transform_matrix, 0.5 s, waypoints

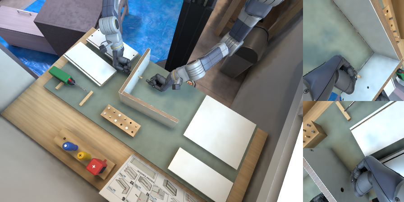R 370 -173 71, 9 86 -50, 28 -50 -82, 0, tips 21 44 80, 18 48 124, 6 44 74, -10 41 66, -22 39 60. L 381 -74 88, -6 -96 -26, -35 -22 91, 0, tips 24 -48 82, 17 -53 126, 6 -44 79, -10 -40 71, -23 -38 64. Base. Camera 762 38 840, -35 -7 -93, -38 92 7
right matrix: 0.957 0.275 0.093 0.370 0.061 -0.505 0.861 -0.173 0.284 -0.818 -0.500 0.071; gripper: 0.000; thumb: 0.021 0.044 0.080; index: 0.018 0.048 0.124; middle: 0.006 0.044 0.074; ring: -0.010 0.041 0.066; little: -0.022 0.039 0.060
left matrix: 0.934 -0.351 -0.060 0.381 -0.144 -0.220 -0.965 -0.074 0.325 0.910 -0.256 0.088; gripper: 0.000; thumb: 0.024 -0.048 0.082; index: 0.017 -0.053 0.126; middle: 0.006 -0.044 0.079; ring: -0.010 -0.040 0.071; little: -0.023 -0.038 0.064
base: 0.000 0.000 0.000

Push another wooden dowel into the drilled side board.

right matrix: 0.956 0.278 0.090 0.370 0.064 -0.501 0.863 -0.173 0.285 -0.820 -0.497 0.073; index: 0.018 0.047 0.125; ring: -0.010 0.041 0.067
left matrix: 0.931 -0.359 -0.066 0.380 -0.166 -0.256 -0.952 -0.076 0.325 0.897 -0.298 0.080; thumb: 0.021 -0.045 0.080; index: 0.017 -0.048 0.125; middle: 0.006 -0.044 0.075; ring: -0.010 -0.040 0.066; little: -0.022 -0.039 0.060
